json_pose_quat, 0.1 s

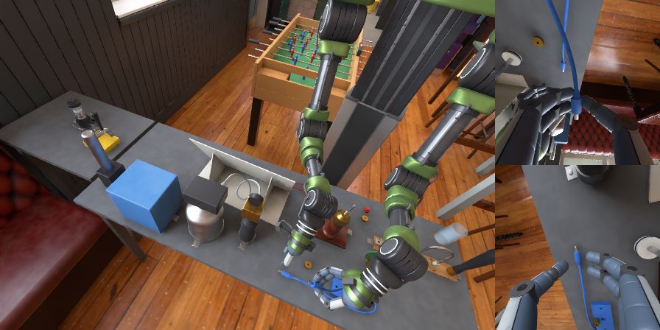R 629 33 106, 16 -1 -99, -98 -12 -16, 26, tips 0 -22 146, 12 21 146, -12 21 146. L 671 146 172, 15 -52 -84, 95 30 -1, 8, tips 0 12 144, 12 -13 146, -12 -14 146. Base. Camera 952 16 862, -56 -33 -76, -60 80 10
{"right": {"position": [0.629, 0.033, 0.106], "rotation": [0.050, -0.745, 0.662, -0.062], "gripper": 0.026, "thumb": [0.000, -0.022, 0.146], "index": [0.012, 0.021, 0.146], "middle": [-0.012, 0.021, 0.146]}, "left": {"position": [0.671, 0.146, 0.172], "rotation": [0.223, 0.567, 0.774, -0.170], "gripper": 0.008, "thumb": [0.000, 0.012, 0.144], "index": [0.012, -0.013, 0.146], "middle": [-0.012, -0.014, 0.146]}, "base": [0.000, 0.000, 0.000]}

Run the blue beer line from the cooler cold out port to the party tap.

{"right": {"position": [0.637, 0.062, 0.082], "rotation": [0.014, -0.757, 0.653, -0.021], "index": [0.012, 0.022, 0.147], "middle": [-0.012, 0.022, 0.147]}, "left": {"position": [0.666, 0.167, 0.200], "rotation": [0.271, 0.556, 0.759, -0.206], "gripper": 0.000, "thumb": [0.000, -0.007, 0.135], "index": [0.012, 0.002, 0.139], "middle": [-0.012, 0.001, 0.139]}}
